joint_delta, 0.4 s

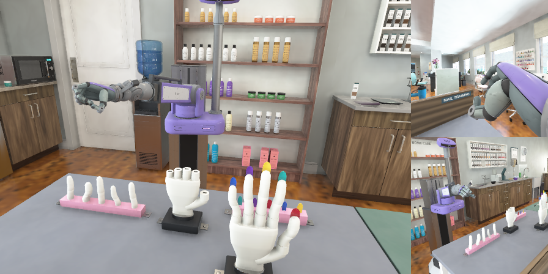R joints 25 99 7 148 12 -108, 697 -294 1156, 88 -8 -47, 26 -76 60, 15, tips 17 24 104, 18 71 105, 6 36 87, -8 31 78, -18 32 70. Torso joints 600. Base. Camera 1468 64 1317, -95 3 -32, 2 100 3

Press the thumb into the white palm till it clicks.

R499499499661507285501t500500500i500500500m500500500r500500499l501500500
